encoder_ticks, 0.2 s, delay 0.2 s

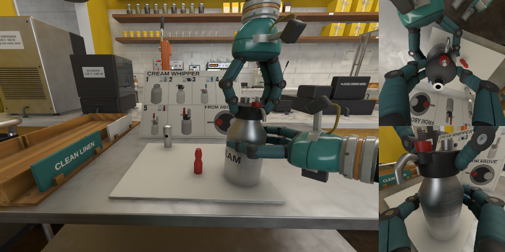R joints 67 49 -75 103 118 9 40, 518 54 102, 45 88 -15, 89 -46 0, 72, tips 0 -45 145, 12 44 146, -12 43 146. L joints 103 40 -72 80 -84 94 -168, 519 58 173, 0 0 -100, -64 77 0, 50, tips 0 34 145, 12 -34 146, -12 -34 146. Torso joints 469. Base. Head 25 17. Camera 192 40 224, 87 40 -29, 42 -91 0
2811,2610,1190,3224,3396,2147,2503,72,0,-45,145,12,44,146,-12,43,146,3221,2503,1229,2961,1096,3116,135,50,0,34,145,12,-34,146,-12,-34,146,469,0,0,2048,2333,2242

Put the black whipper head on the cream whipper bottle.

2809,2609,1194,3223,3393,2144,2504,57,0,-5,134,12,10,139,-12,10,139,3221,2501,1228,2956,1095,3115,138,57,0,38,145,12,-38,146,-12,-38,146,468,0,0,2048,2332,2241
